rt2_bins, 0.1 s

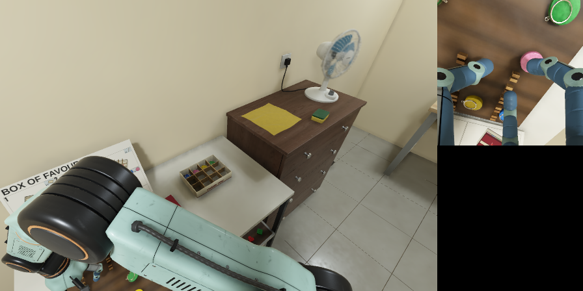R 433 370 60, 0 -2 -100, 12 99 -2, 45, tips 0 -31 147, 26 15 146, -26 15 146. Base. Camera 35 160 779, 61 -46 -65, -60 -80 0

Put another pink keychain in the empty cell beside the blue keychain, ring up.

0 126 134 123 128 127 126 174 128 128 128 128 128 128 128 128 128 128 128 128
